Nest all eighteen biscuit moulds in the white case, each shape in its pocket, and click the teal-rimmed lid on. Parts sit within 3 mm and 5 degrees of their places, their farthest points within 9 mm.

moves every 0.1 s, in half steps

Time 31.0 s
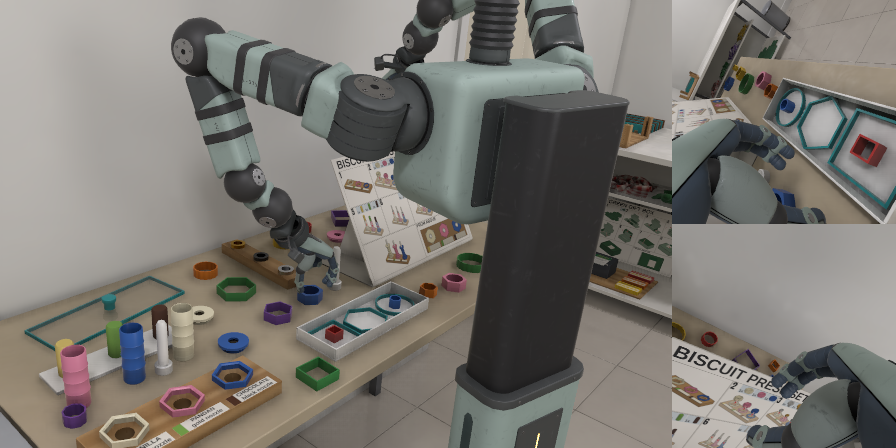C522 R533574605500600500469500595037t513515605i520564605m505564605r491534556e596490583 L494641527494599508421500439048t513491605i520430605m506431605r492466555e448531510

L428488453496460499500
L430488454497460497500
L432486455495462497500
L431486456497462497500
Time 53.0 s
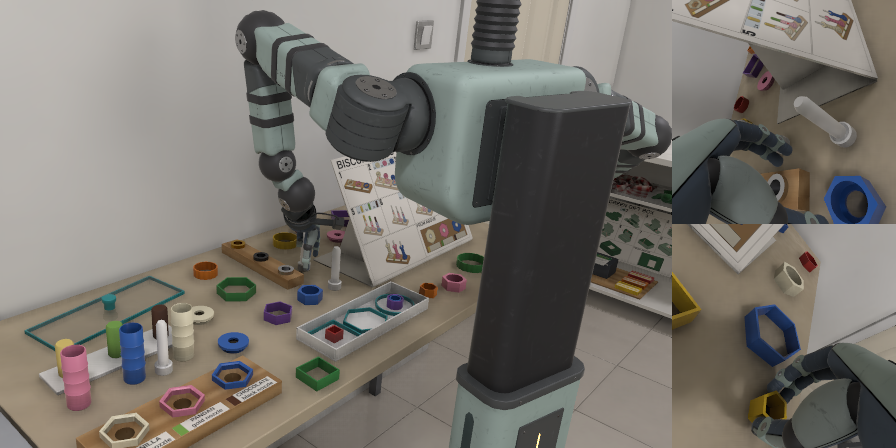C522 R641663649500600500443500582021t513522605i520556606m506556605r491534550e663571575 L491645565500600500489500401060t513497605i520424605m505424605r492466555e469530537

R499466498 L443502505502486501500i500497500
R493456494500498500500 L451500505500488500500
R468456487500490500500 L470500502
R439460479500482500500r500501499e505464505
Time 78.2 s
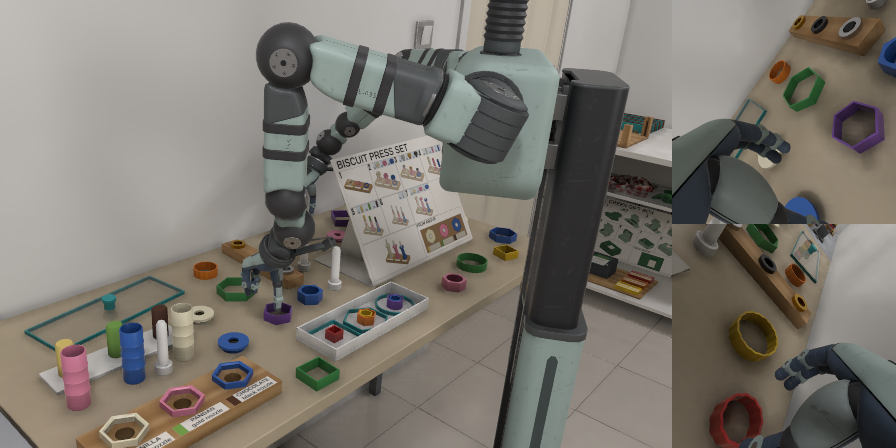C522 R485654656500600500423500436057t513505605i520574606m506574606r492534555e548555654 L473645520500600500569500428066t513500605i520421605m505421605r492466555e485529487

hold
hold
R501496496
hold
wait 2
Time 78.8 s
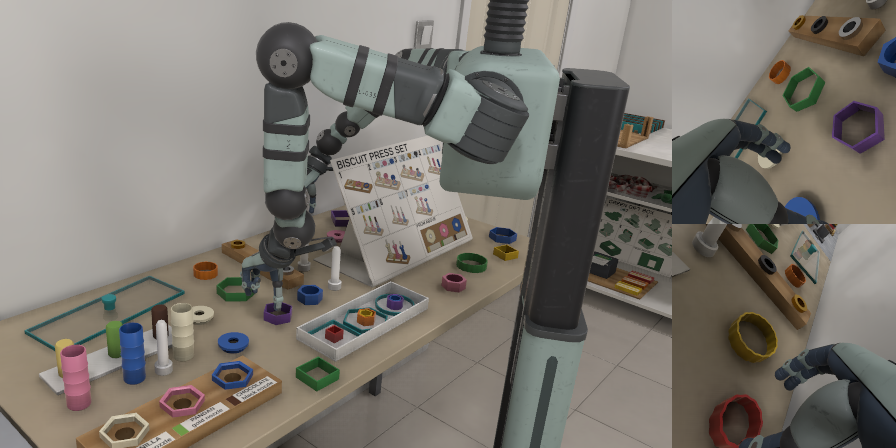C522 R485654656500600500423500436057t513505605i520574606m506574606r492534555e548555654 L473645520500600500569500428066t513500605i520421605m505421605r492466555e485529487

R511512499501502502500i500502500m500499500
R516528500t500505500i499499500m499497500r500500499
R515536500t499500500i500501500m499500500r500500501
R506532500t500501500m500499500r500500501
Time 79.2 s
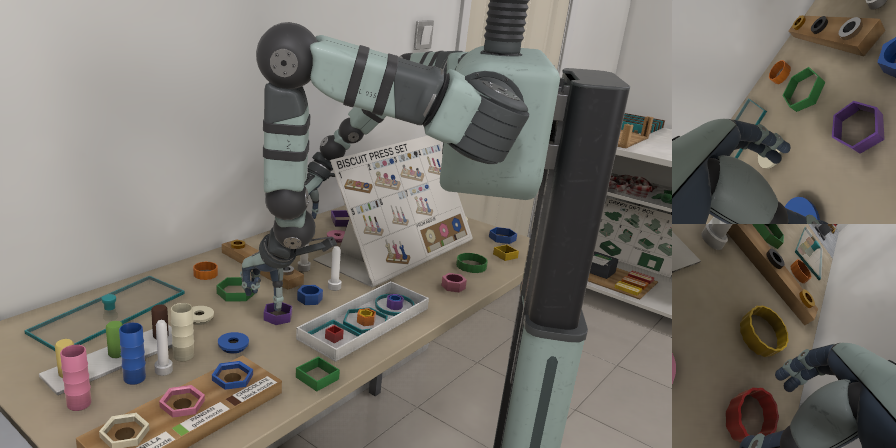C522 R487659656500600500423500437054t513507605i520574606m505573606r492534555e548558654 L473645520500600500569500428066t513500605i520421605m505421605r492466555e486529487

R501524498t500498500i500500499m500501500r500500501
R501514498
R501506496i500499500
hold
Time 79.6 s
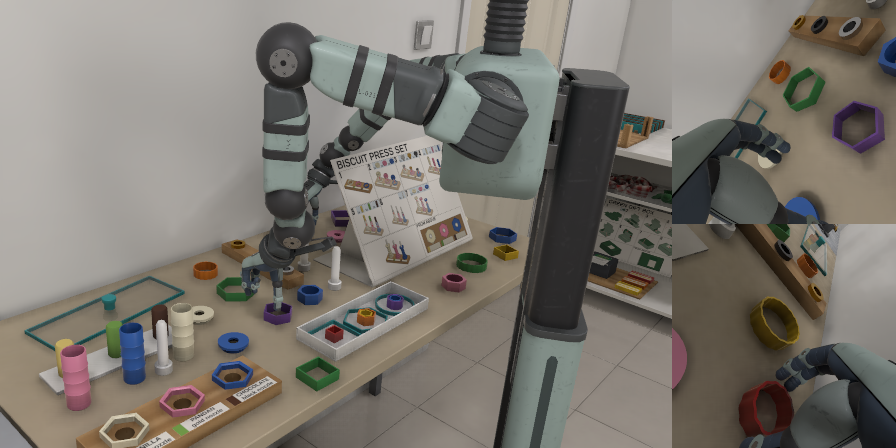C522 R487663656500600500423500437056t513505605i520574605m505573606r492534556e547562653 L473645520500600500569500428066t513500605i520421605m505421605r492466555e485529487

hold
hold
Rt500502500i500497500m500496500
Rt500504500i500496500m500495500
Rm500495500
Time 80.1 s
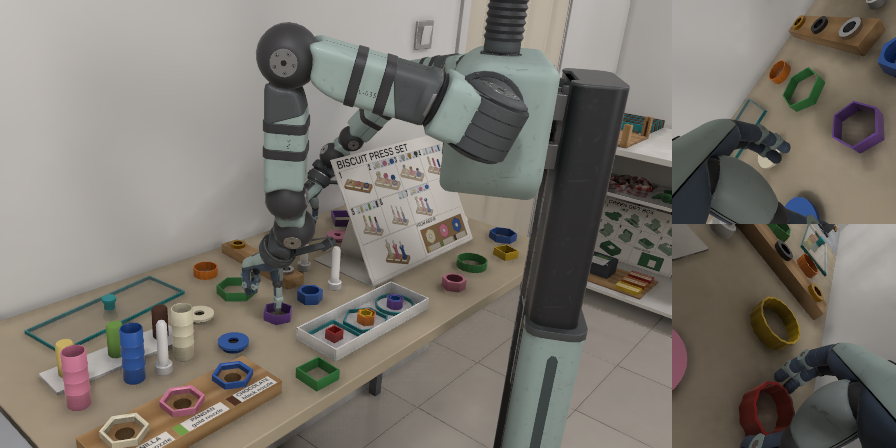C522 R487663656499600500423500437051t513507605i520571606m505570606r492534556e547562653 L473645520500600500569500428066t513500605i520421605m505421605r492466555e485529487

Rt500503500i500496500m500495500
Rt500503500i500496500m500495500
Rt500503500i500496500m500494500
Rt500504500i500495500m500494500
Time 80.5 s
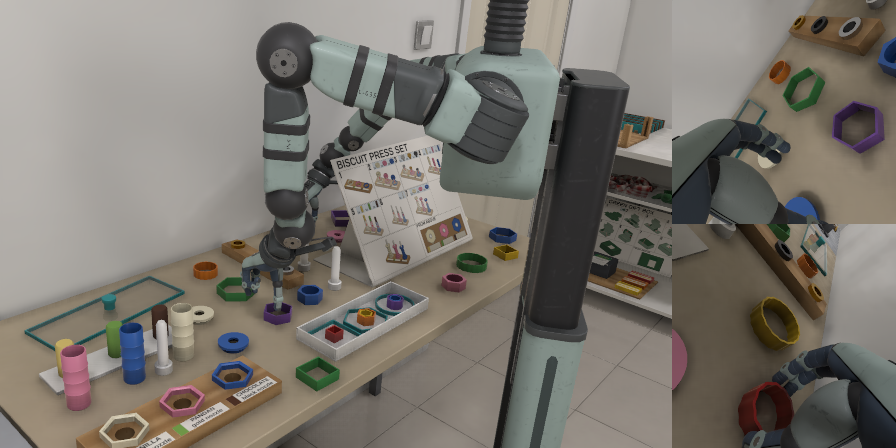C522 R487663656499600500423500437043t513510605i520566606m505564606r492534556e547562653 L473645520500600500569500428066t513500605i520421605m505421605r492466555e485529487

Rt500499500i500495500m500499500
Ri500494500
Ri500494499
Rt500504500i500499500m500497499r500500499
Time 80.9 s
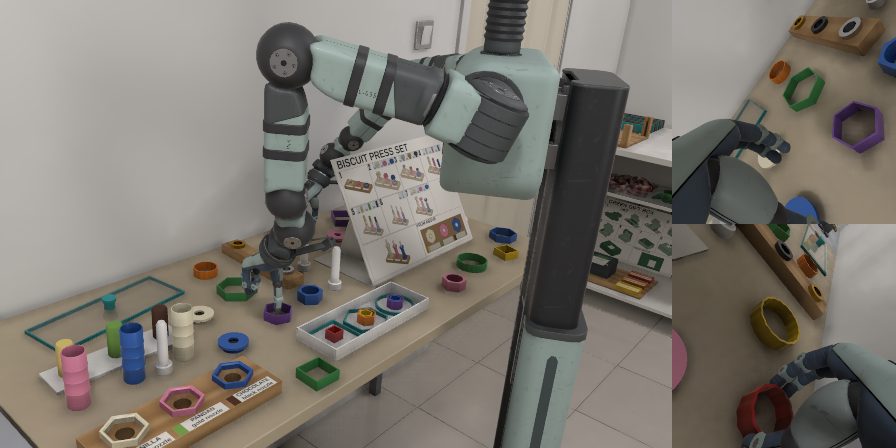C522 R487663656499600500423500437043t513508605i520561605m505564606r492534556e547562653 L473645520500600500569500428066t513500605i520421605m505421605r492466555e485529487

Rt500509499i499498499m500495498r500500498
Rt501514498i499497499m500493498r500500497
Ri499495499
Rt500508499i500497499m500496499r500500498
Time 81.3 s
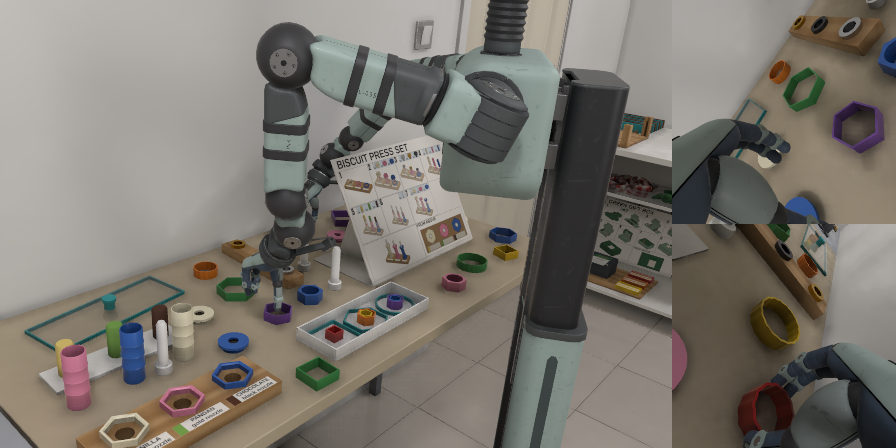C522 R487663656499600500423500437040t513510604i520562605m505563605r492534553e547562653 L473645520500600500569500428066t513500605i520421605m505421605r492466555e486529487

Rr500500498
Rt500507500r500500498
Rr500500498
hold
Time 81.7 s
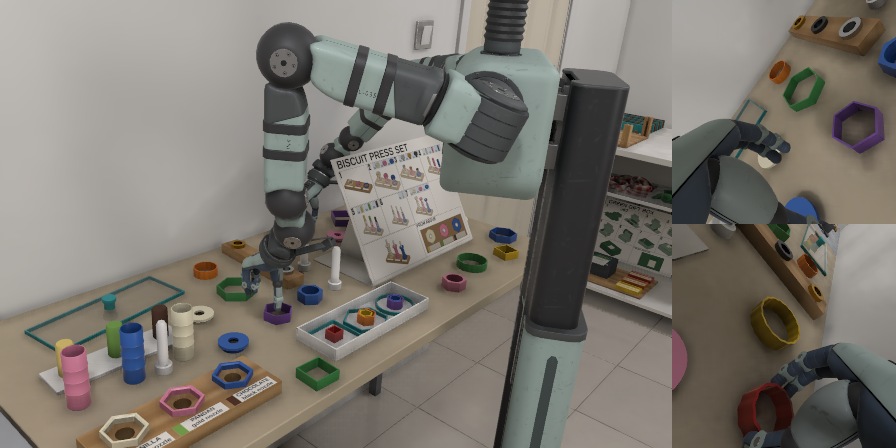C522 R487663656499600500423500437040t513510605i520562605m505563605r492534551e547562653 L473645520500600500569500428066t513500605i520421605m505421605r492466555e485529487

R502492499r500500498
R502486499
R501468496
R502446492500496500500r500501499e515460512
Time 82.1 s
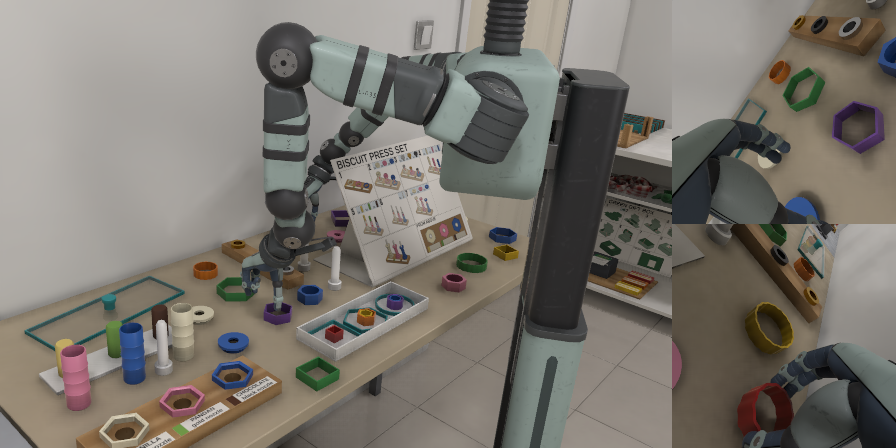C522 R487659656499600500423500436040t513510605i520562605m505563605r492534549e548559653 L473645520500600500569500428066t513500605i520421605m505421605r492466555e485529487

R501424480500490500500e519446515
R500408461500484500500e521432514
R500402440500478500500
R500406425500476500500t500510499i499496500m500495499r500501499
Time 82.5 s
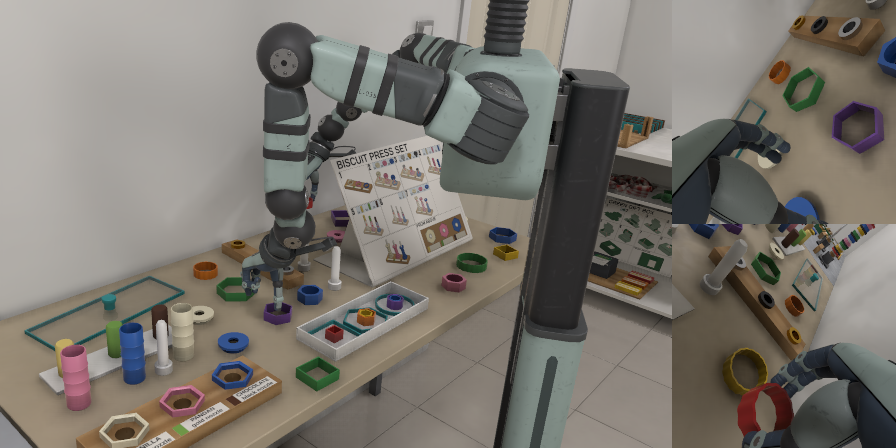C522 R487641647499600500432499427040t513510605i520562605m505563605r492535548e553546656 L473645520500600500569500428066t513500605i520421605m505421605r492466555e486529487

R498416415500474500500t500511499
R498424408502472501500t500512499i499495500m500494499r500501499
R499432402500470500500r500501499
R499436398500470500500t500507499i500497499m500496499e478462484
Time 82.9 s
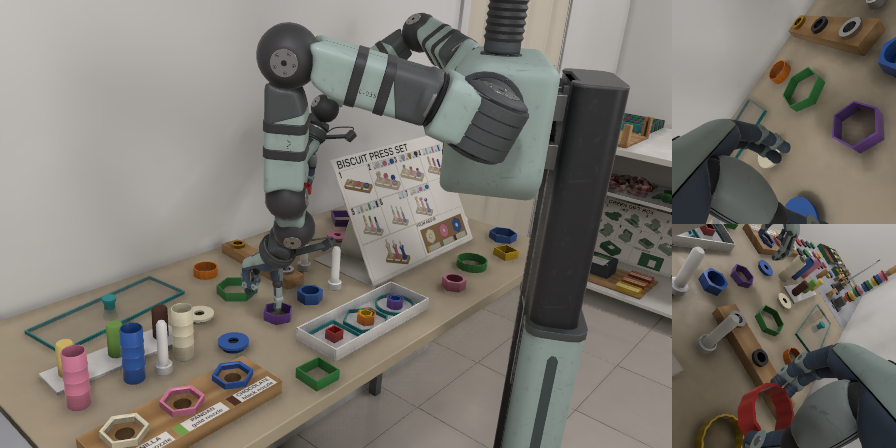C522 R486625628499600500448499415040t513510605i520562605m505563605r491536547e553534655 L473645520500600500569500428066t513500605i520421605m505421605r492466555e486529487

R502442395501470498500e476466483
R506448392500472500500
R515458390500474500500
R528470389500474500500
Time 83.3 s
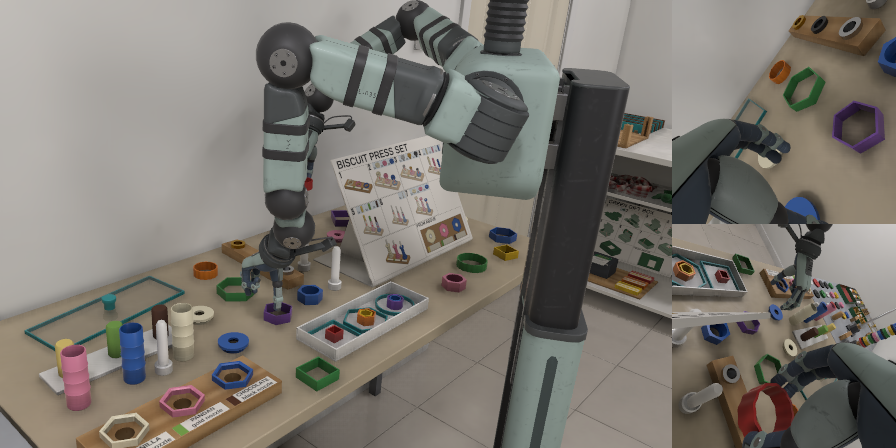C522 R488616605499600501466500406040t513510604i520562605m505562605r491536547e548527651 L473645520500600500569500428066t513500605i520421605m505421605r492466555e485529487

R542486391500476500500
R555504397498480499500
R567522406498486499500
R573534414
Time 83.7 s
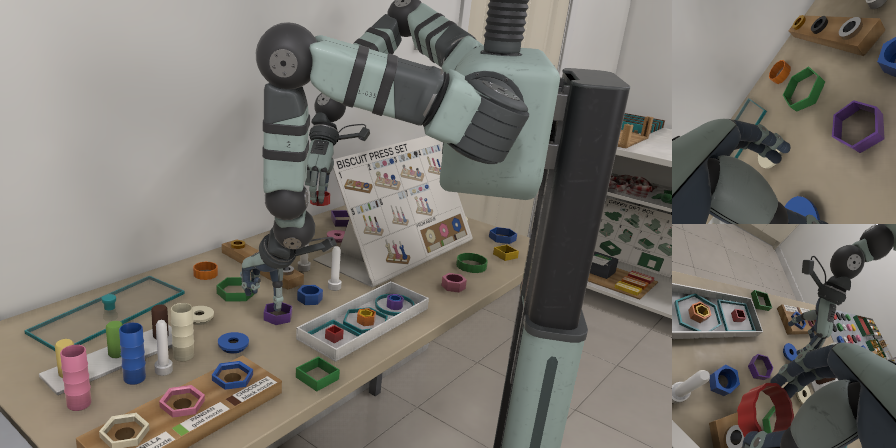C522 R500618585499600500479500402040t513510604i520562605m505562605r491536547e543525648 L473645520500600500569500428066t513500605i520421605m505421605r492466555e485529487

R578546426
R582554435e472544497
R584560442
R584562444
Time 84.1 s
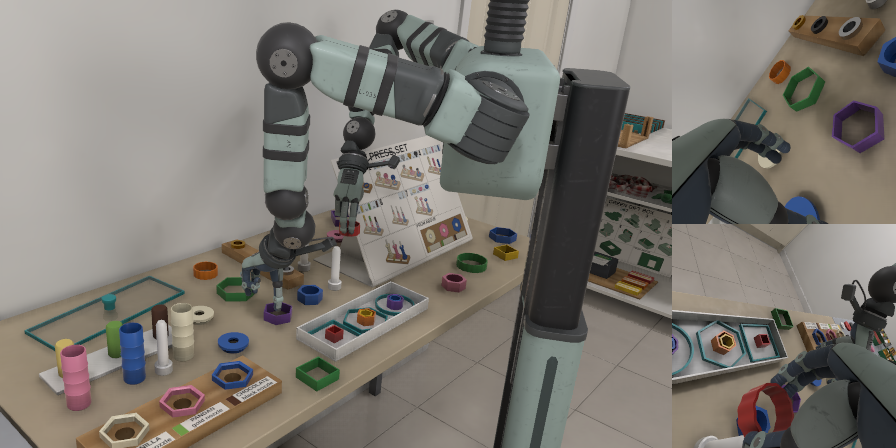C522 R517629571499600500479500402040t513510604i520562605m505562605r491536547e537533646 L473645520500600500569500428066t513500605i520421605m505421605r492466555e485529487

R584562444
R583564446
R578566449
R571568453
